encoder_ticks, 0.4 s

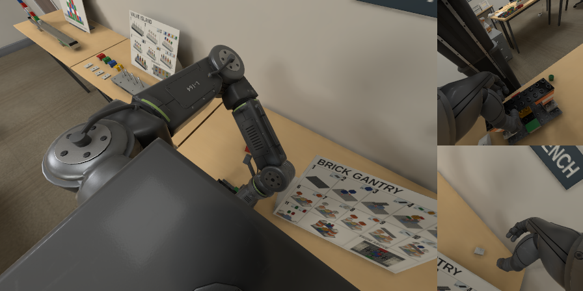R joints 101 75 -89 114 79 -68 32, 511 -311 1126, 0 0 -100, 98 18 0, 44, tips 13 11 104, 20 67 105, 6 67 105, -8 34 55, -18 33 50. L joints 84 11 -118 121 104 -71 -75, 209 48 889, 13 23 -96, 99 -7 11, 23, tips 13 -14 91, 13 -64 92, 5 -37 62, -8 -34 55, -18 -33 50. Torso joints 769. Base. Camera 105 38 1421, 38 29 -88, 61 -79 0
3199,2898,1037,3342,2944,1278,2407,44,13,11,104,20,67,105,6,67,105,-8,34,55,-18,33,50,3007,2169,701,3427,3228,1239,1197,23,13,-14,91,13,-64,92,5,-37,62,-8,-34,55,-18,-33,50,769,0,0,2048

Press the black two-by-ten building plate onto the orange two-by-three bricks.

3199,2899,1037,3342,2943,1279,2408,44,13,11,104,20,68,105,6,67,105,-8,34,55,-18,33,49,2995,2168,712,3411,3238,1266,1156,17,13,-17,91,14,-56,92,5,-37,62,-8,-34,55,-18,-33,50,770,0,0,2048
